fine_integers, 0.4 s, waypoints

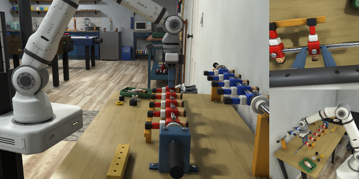R 549 216 99, 0 1 -100, -25 97 1, 36. Camera 815 -848 331, -36 91 -23, 93 37 0
54867,21591,9864,-3993,31142,138,3610

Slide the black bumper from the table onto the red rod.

54875,21589,10161,-3994,31159,148,4709
